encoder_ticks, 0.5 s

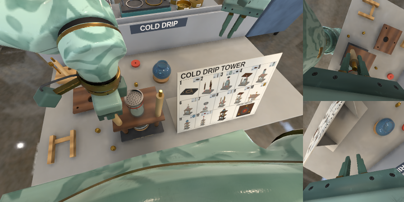R joints 121 64 -106 95 -118 113 -152, 501 -391 1021, 0 0 -100, 58 81 1, 19. L joints 116 17 -96 128 -108 110 -7, 303 68 992, -3 20 -98, 99 16 0, 21. Torso joints 279. Base. Camera 152 -16 1294, 45 -11 -89, -24 -97 0
3429,2775,847,3126,710,3338,319,19,3371,2239,960,3506,821,3295,1965,21,279,0,0,2048

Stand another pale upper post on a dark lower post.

3429,2775,847,3126,710,3338,319,19,3370,2239,960,3507,819,3294,1967,36,279,0,0,2048
